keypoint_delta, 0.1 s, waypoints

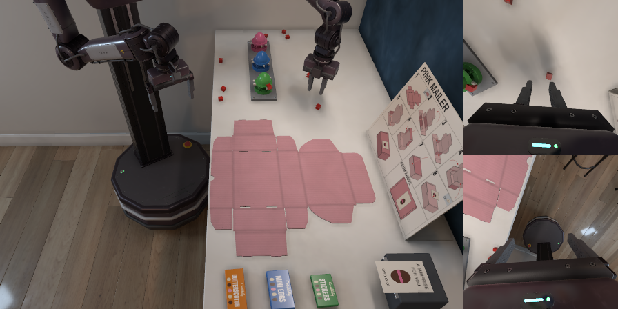R -185 713 845, 0 100 0, -86 0 -50, 110. L 300 817 1029, -1 100 0, 86 1 -51, 34. Base. Camera 1698, 0 75 66, 100 1 0

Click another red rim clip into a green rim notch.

R500500500500499500500500500 L523515493499499495507500506 B500500500
